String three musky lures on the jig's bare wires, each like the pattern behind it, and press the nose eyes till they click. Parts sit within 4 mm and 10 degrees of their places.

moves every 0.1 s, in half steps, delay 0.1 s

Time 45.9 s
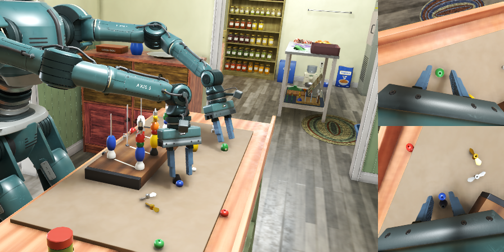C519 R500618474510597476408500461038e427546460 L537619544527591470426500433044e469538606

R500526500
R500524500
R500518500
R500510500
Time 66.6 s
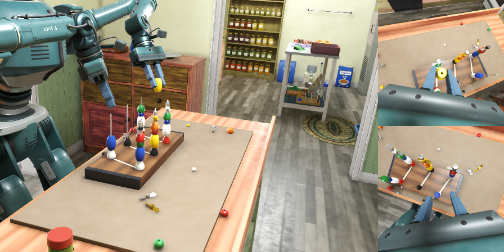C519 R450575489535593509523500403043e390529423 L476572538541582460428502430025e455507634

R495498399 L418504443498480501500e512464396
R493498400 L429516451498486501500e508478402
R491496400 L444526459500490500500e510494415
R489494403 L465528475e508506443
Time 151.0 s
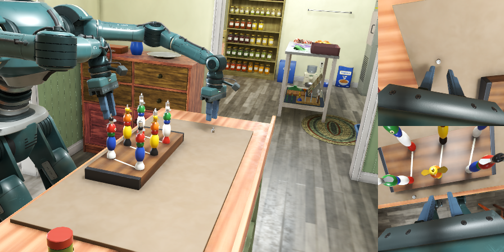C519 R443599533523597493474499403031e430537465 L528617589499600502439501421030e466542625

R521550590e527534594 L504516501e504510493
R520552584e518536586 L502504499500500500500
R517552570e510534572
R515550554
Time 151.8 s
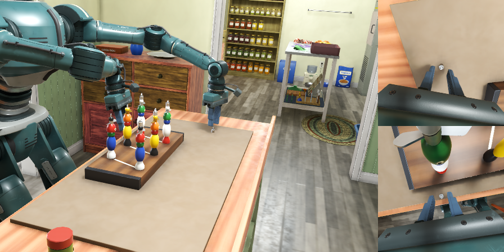C519 R449618558525597492471500404031e434548489 L529620589499600501439500421030e466543624

hold
hold
R502508499
R502516499
R500524500
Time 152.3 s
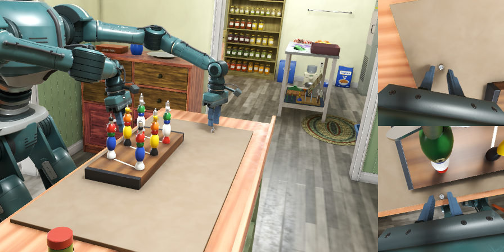C519 R449619558525597492471500404031e434549489 L529620589499600501439500421030e466543624

R500526500
R500522500
R500518500
R501512502
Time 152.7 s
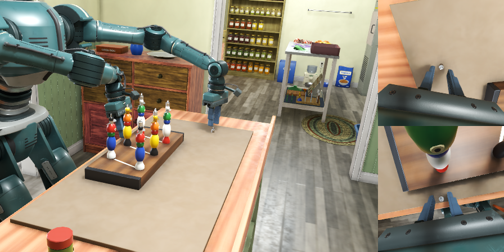C519 R449624558524597492471500404031e434552490 L529620589499600501439500421030e466543624

R501508502
hold
hold
R499500498500500500469
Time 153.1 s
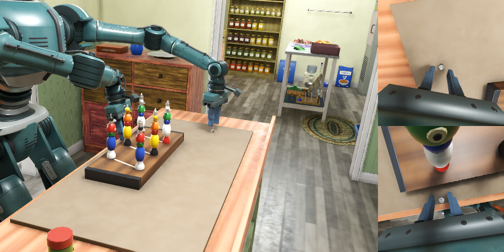C519 R449626558525597492471500404031e434553490 L529620589499600501439500421030e466543624

hold
R500500500
hold
hold
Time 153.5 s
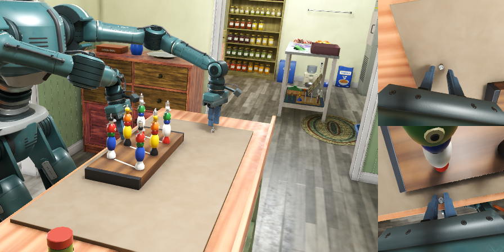C519 R449626558525597492471500404012e434553490 L529620589499600501439500421030e466543624

hold
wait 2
R499480496500496500500
R497458490500490500500e505466484
R495440478500480500500
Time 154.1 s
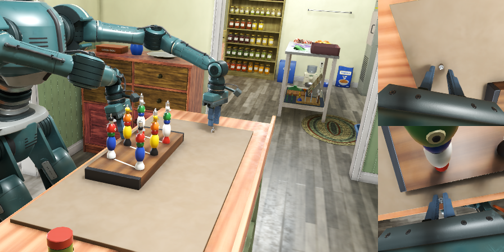C519 R449623557525597493474500404011e434550488 L529620589499600501439500421030e466543624

R493432469500470500500
R493434464500464500500
R493442464498464501500
R492448467498464501500
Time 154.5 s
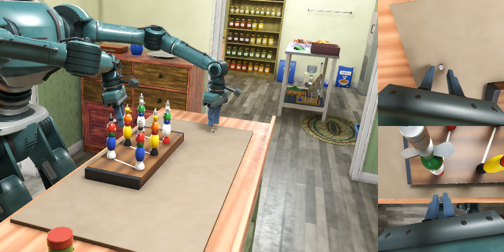C519 R448611552526597498493500400011e434542479 L529620589499600501439500421030e466543624

R493452469500464500500
R494454468500464500500
R494456468498464501500
R495460470499464502500
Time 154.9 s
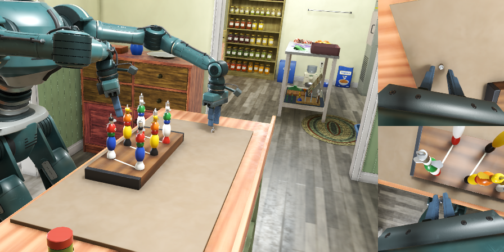C519 R446599545526597505521500402011e431535468 L529620589499600501439500421030e466543624

R497460470501464502500e476474451
R498460467500464500500e474476449
R498462467500464500500e473480452
R500464466500464500500e472486456
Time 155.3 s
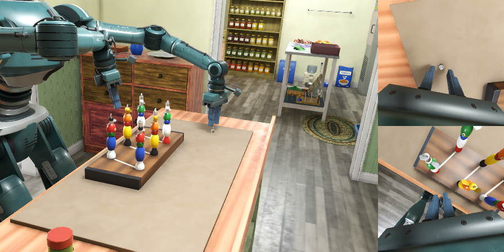C519 R445590538523597512547500412011e426529457 L529620589499600501439500421030e466543624

R502462466500464500500e470488457
R501464464500464500500e469488459
R503466461500464500500
R506466458498464501500
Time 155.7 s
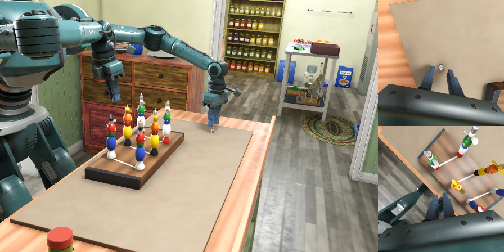C519 R445582530519597518569500427011e419526447 L529620589499600501439500421030e466543624

R509470453498464501500
R509474449500464500500
R508478443500464500500
R505488436500464500500
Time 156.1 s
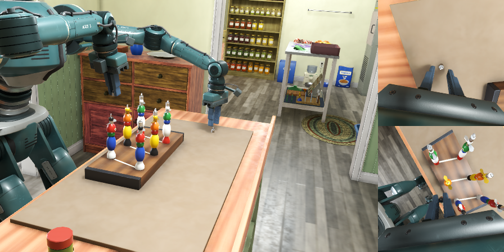C519 R447575520513597522586500449011e412526439 L529620589499600501439500421030e466543624

R505500429500464500500
R504516432500470500500
R504528438498478501500
R502532460498488499500
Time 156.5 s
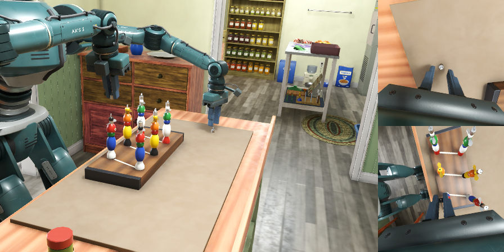C519 R448576504506597525597500474011e400532429 L529620589499600501439500421030e466543624

R500528481
R501516496500498500500
R500504500
hold
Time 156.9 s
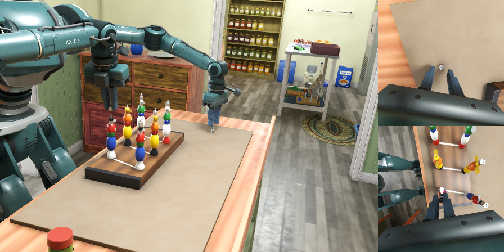C519 R448581500506597525598500478011e399534428 L529620589499600501439500421030e466543624

hold
R500502500
R500506500
R500508500
R500508500e501494502
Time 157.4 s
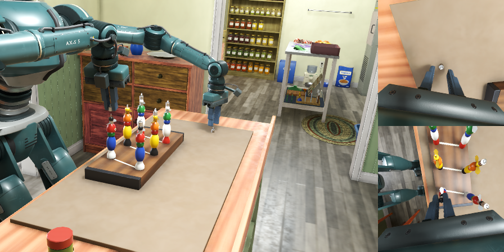C519 R448581500506597525598500478011e399534428 L529620589499600501439500421030e466543624

R500510500e501494502
R500508500e500502500
R500508500
R500510500
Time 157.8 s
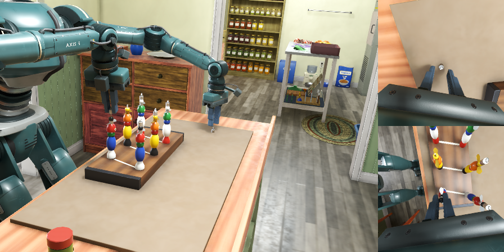C519 R448583500506597525598500478011e399534427 L529620589499600501439501421030e466543624

hold
R500502500
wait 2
R500502500
R500506500
